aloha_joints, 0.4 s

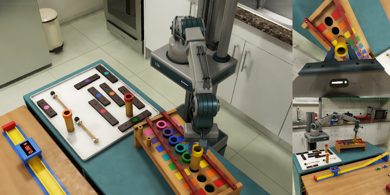R joints -46 55 8 49 -7 76 3, 511 510 239, 0 -1 -100, 75 -67 1, 41. Torso joints 551. Base. Camera 1129 944 1181, -48 -55 -68, -75 66 0
[-0.794, 0.959, 0.133, 0.858, -0.117, 1.334, 0.056, 0.37, 0.551, 0.000, 0.000, 0.000]

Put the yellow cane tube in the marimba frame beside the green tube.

[-0.792, 0.957, 0.132, 0.892, -0.118, 1.298, 0.058, 0.28, 0.551, 0.000, 0.000, 0.000]
